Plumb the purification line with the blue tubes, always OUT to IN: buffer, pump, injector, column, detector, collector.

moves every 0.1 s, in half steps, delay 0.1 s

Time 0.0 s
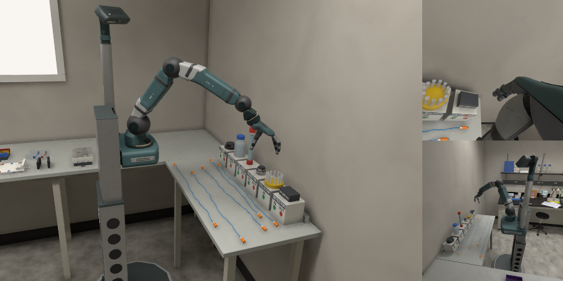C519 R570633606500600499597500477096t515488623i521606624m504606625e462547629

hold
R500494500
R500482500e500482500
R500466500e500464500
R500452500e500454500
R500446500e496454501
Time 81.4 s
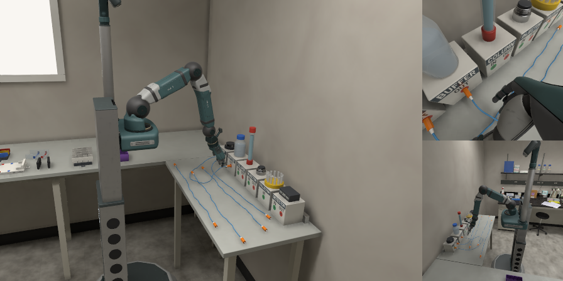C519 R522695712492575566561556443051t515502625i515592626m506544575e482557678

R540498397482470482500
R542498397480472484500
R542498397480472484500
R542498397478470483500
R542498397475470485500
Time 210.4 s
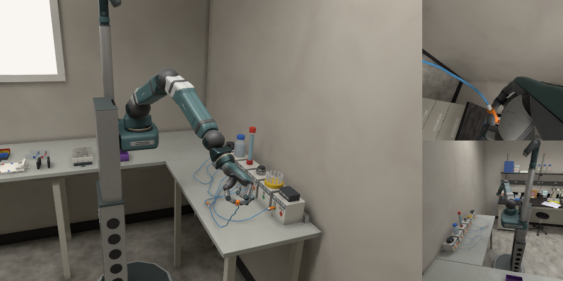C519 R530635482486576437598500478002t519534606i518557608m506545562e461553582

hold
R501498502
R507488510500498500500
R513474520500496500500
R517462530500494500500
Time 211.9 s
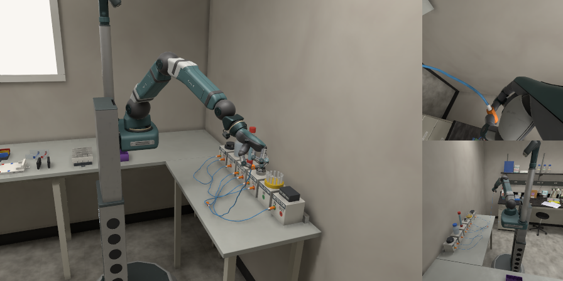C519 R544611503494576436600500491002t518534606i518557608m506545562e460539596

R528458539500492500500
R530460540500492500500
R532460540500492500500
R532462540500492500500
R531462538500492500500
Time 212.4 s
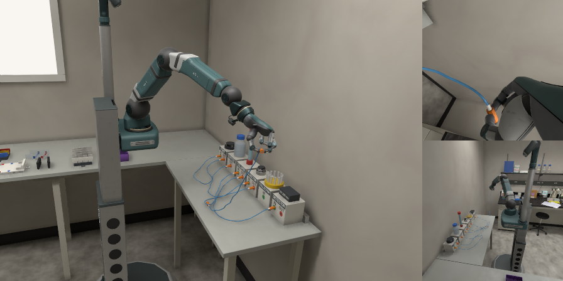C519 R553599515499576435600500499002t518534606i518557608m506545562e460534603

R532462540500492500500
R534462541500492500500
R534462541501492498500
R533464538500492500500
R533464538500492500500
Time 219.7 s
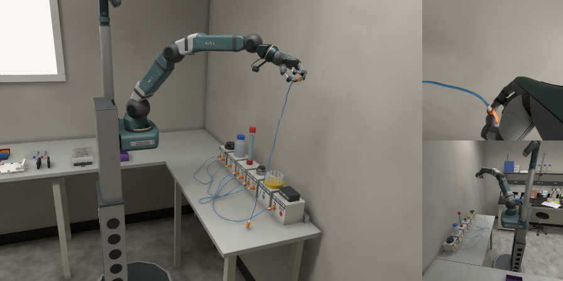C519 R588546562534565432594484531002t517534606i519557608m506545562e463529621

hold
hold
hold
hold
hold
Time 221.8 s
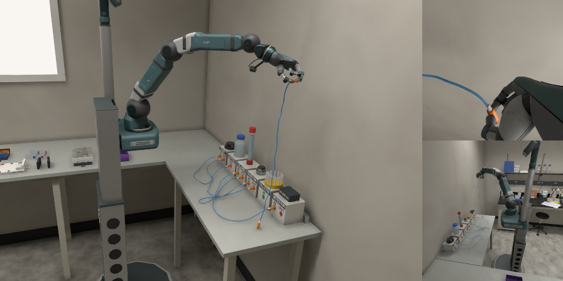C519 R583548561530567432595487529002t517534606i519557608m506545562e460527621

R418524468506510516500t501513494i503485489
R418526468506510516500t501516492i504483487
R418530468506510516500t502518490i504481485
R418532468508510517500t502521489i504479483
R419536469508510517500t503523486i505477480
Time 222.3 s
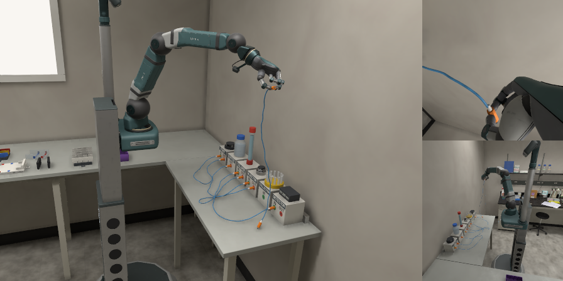C519 R561555553516573433598499521002t517534606i519557608m506545562e448521623

R419540469506510516500t503524485
R421544471506508516500i505477479
R423546472506508516500
R425550472506508516500
R428554475506508516500
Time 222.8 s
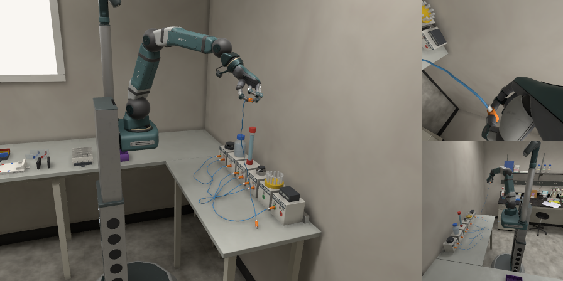C519 R537567546498578437598513513002t516534606i519558608m506545562e439517624

R431560480506508514500
R433564485506506514500
R438566493506502516500t504522487i505477481
R441572502506500516500
R447576512504496514500t504524486i505476479
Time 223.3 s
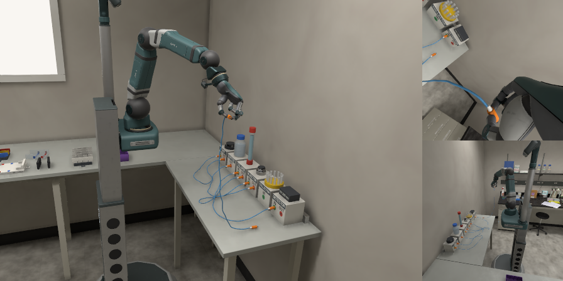C519 R521582542486580441596524510002t516534606i519558608m506545562e436516624

R455578520502492513500t504521488i505479482
R460578530501488513500t503519490i504480484
R467580536501486513500
R473580542501482513500t503515493i504483487m500501499
R478580548501480513500t502511496i502486490
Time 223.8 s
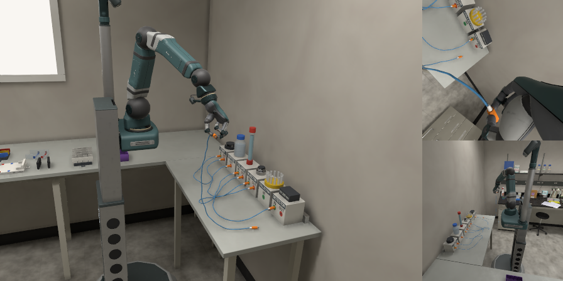C519 R508605550481578441591537519002t516534606i519557608m506545562e433516626

R483580551499478512500t502510496i503487490
R489578553499478512500
R494576557499476510500m500500501
R500576558497474510500
R505574562495470509500
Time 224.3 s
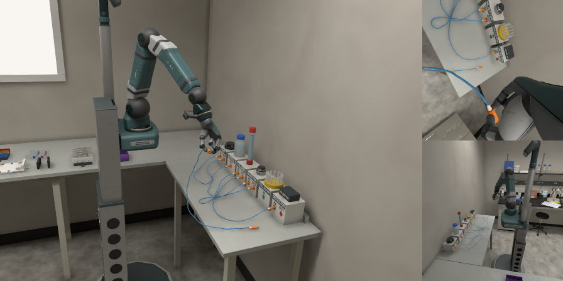C519 R505624562485576437582545535003t518534607i518557608m506546562e436516626

R509572563496470507500
R514568562495470505500
R518564561495468505500
R520560562495468505500t501513494i504485489
R522558560495468505500t500512495i503487490
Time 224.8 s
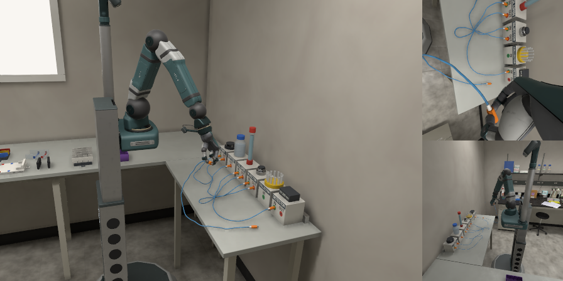C519 R508645578501572430564553555003t518534607i518557607m506546562e447520624

R522558560493468502500
R525558559493468502500
R527556558493468502500
R530556556493468502500t501515493i503484488
R530558554493470502500t502517491i504482486
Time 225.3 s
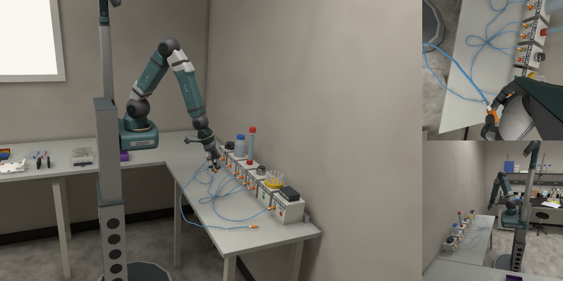C519 R514658591518568428546558567003t518534607i519557608m506546562e459525623

R533558551493470502500t502520489i504480484
R538556548493468504500t502522487i505479482
R541556547493468504500t503525485i506477480
R545556546491468502500
R548556543491468502500
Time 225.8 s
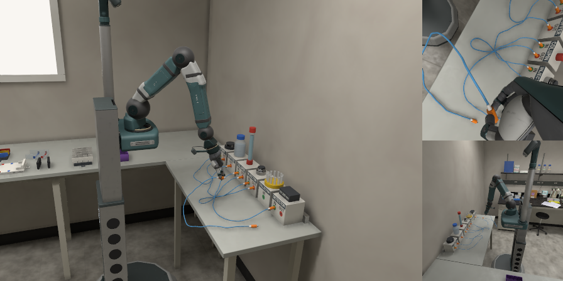C519 R525675605538563432522565573003t518534607i519557607m506546562e478539626

R553556540491470504500
R556556539491470504500
R560556538491470504500
R562556536491470504500
R565558533492472506500
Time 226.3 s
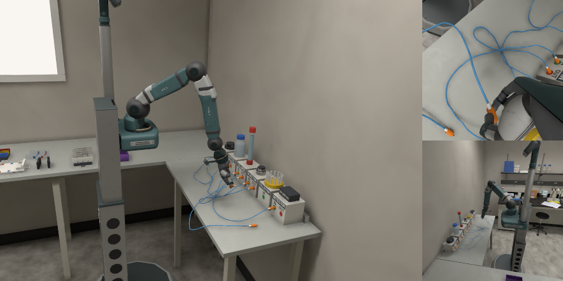C519 R539689614553559439501571571002t520535607i518557607m506546562e488551630

R568556532491474508500
R571554528493476509500
R573550527495480509500
R574544525496484507500
R571536527496486505500
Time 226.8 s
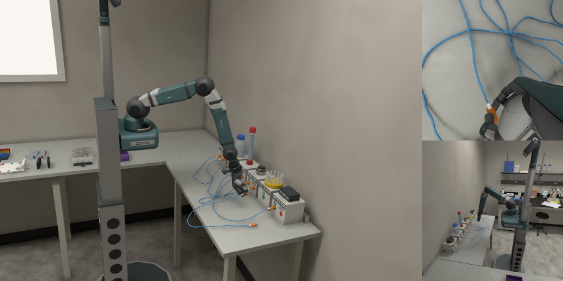C519 R560705622561560449479574563002t520535607i518557607m506546562e499573635

R562528524499490504500
R548518520499494502500t500524484
R526508511
R509502507t499520487i505479483
Rt498516490i504482486m500500498
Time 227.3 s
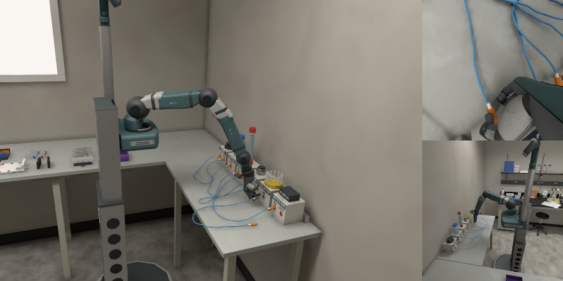C519 R572710626563562453473575561002t520535607i518557607m506546562e501582637

Rt497512493i503485489
Rt497510495i503487491m500500499
hold
hold
hold
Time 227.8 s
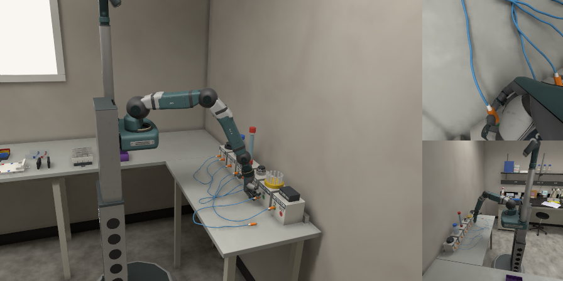C519 R572710627563561453473575561003t517534606i518557607m506546561e501582638

Rm500499501
hold
hold
hold
R506500500500502500500
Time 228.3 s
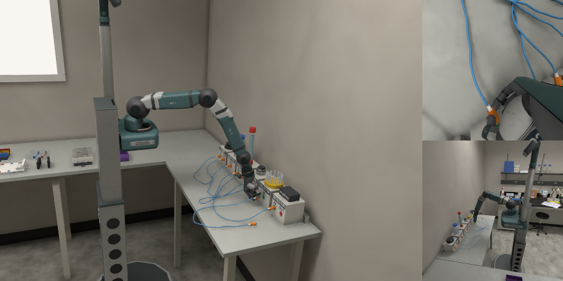C519 R572710627563561453473575561002t516534606i518557607m506545562e501582637

R512502501501504502500
R513502504
R513500504
R512498503
R509498505
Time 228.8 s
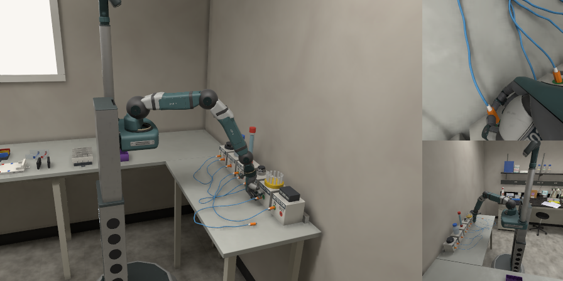C519 R575711627562562452473574562002t516534606i518557607m506545562e502584638

R505500504
Rt502512495i503486490m500500501
R504500501t502514493i504484488
Rt502517491i504482486
R504500501500498500500t503521488i505480483
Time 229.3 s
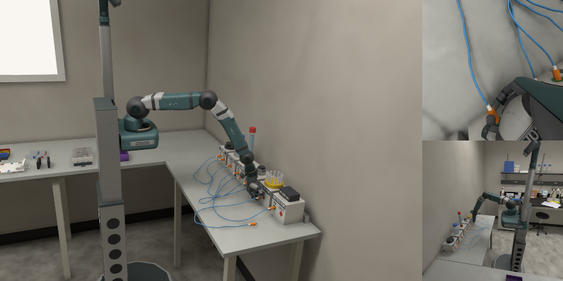C519 R576711628562563452473574562002t517534606i519557607m506545563e502585638

R504500501497494495500t503523486i505478481
R506500502496490491500t503524486i505477481
R508498502495488488500
R508498502495488488500
R512498503496492491500
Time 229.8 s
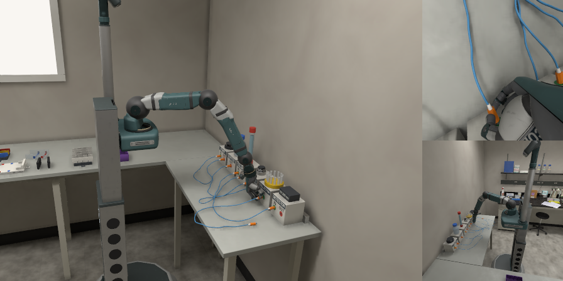C519 R576711628568558455474576559001t517535606i519557607m506545563e502584638

R513498504
R513496504
R512492501
R513492504500498500500
R512492508
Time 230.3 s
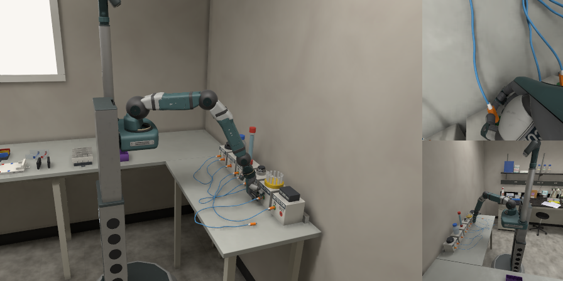C519 R577711628571555456474578557001t518535606i519557607m506545563e502585638

hold
R513496504
R508496502
R502496501
R502498501
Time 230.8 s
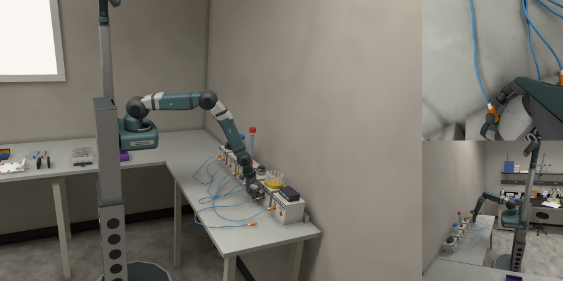C519 R578711628571555457474578556001t519535606i519557607m506545563e502584638

hold
hold
hold
hold
hold
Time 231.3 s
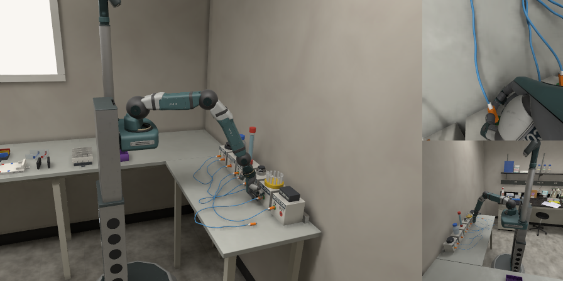C519 R577711628571555456474578556001t519535606i519557607m506545563e502584638

hold
Ri505477479
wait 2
Rt500514493i503484489
Rt500503499i500497499
Rt500498500i500501500
Rt500496501i500504500
Rt499492500i499509500m500500502
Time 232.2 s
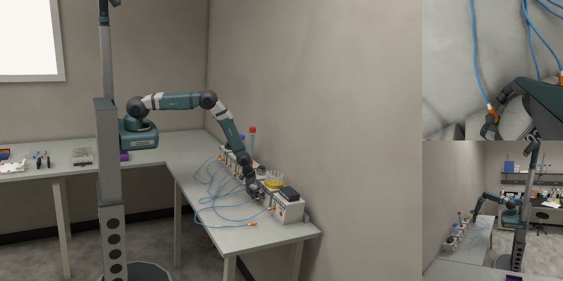C519 R577711628571555457474578556004t519533606i519559608m506545563e502584638

Rt499490501i499511499m500499506
Rt499495500i499507500
Rt499499500m500500506
R491496502502502501500i499499500m500500506
R475484507504508499500
